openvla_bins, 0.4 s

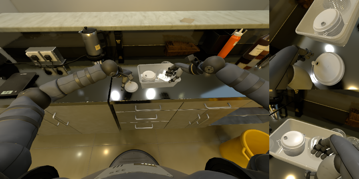R 208 -72 586, -47 58 67, -8 -78 62, 41, tips 15 19 124, 21 75 125, 4 75 125, -12 76 122, -27 78 109. L -49 -43 650, 0 62 79, -50 68 -54, 96, tips 15 12 123, 21 -106 124, 4 -106 125, -13 -107 122, -28 -104 102. Camera 519, 0 -63 -78

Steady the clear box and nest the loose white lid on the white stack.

127 132 134 128 128 128 83 128 132 128 128 124 128 128 125 128 128 124 128 128 125 128 134 130 129 128 128 128 255 128 128 128 128 128 128 128 128 128 128 128 128 128 128 128
